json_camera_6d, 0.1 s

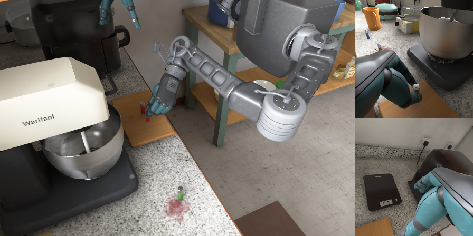R -175 -289 849, -4 83 55, -94 -21 25, 96, tips 15 -12 123, 21 106 124, 4 106 125, -13 107 122. L -93 -18 876, -58 63 52, -9 -68 73, 2, tips 15 -33 124, 16 -57 125, 7 -44 63, -10 -43 56. Camera 669, 0 -73 -68
{"right": {"position": [-0.175, -0.289, 0.849], "rotation": [-0.325, 0.511, -0.796, -0.945, -0.213, 0.250], "gripper": 0.096, "thumb": [0.015, -0.012, 0.123], "index": [0.021, 0.106, 0.124], "middle": [0.004, 0.106, 0.125], "ring": [-0.013, 0.107, 0.122]}, "left": {"position": [-0.093, -0.018, 0.876], "rotation": [-0.810, -0.373, -0.452, -0.090, -0.683, 0.725], "gripper": 0.002, "thumb": [0.015, -0.033, 0.124], "index": [0.016, -0.057, 0.125], "middle": [0.007, -0.044, 0.063], "ring": [-0.010, -0.043, 0.056]}}

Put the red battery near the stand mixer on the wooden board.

{"right": {"position": [-0.175, -0.289, 0.850], "rotation": [-0.325, 0.511, -0.796, -0.945, -0.212, 0.250], "gripper": 0.096, "thumb": [0.015, -0.012, 0.123], "index": [0.021, 0.106, 0.124], "middle": [0.004, 0.106, 0.125], "ring": [-0.013, 0.107, 0.122]}, "left": {"position": [-0.093, -0.004, 0.901], "rotation": [-0.814, -0.387, -0.434, -0.058, -0.688, 0.724], "gripper": 0.000, "thumb": [0.017, -0.047, 0.120], "index": [0.019, -0.044, 0.120], "middle": [0.007, -0.044, 0.063], "ring": [-0.010, -0.043, 0.056]}}
